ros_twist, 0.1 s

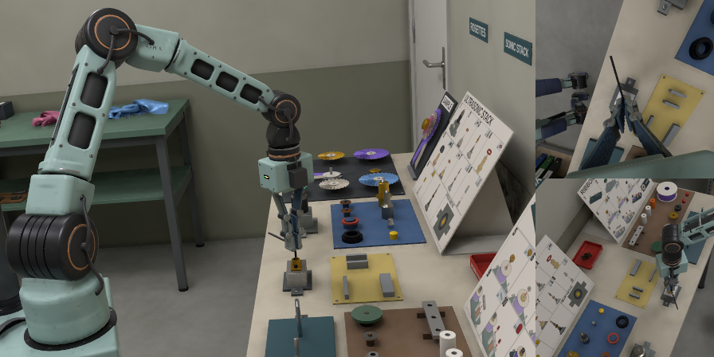R 477 189 83, 0 0 -100, 95 31 0, 3. Base. Camera 131 -1048 646, 23 92 -31, 96 -27 -10

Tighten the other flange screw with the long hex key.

twist: {linear: {x: -0.012, y: 0.000, z: 0.005}, angular: {x: -0.01, y: -0.03, z: 2.20}}
gripper: {position: 0.000}
cmd_vel: {linear: {x: 0.000, y: 0.000}, angular: {z: 0.00}}
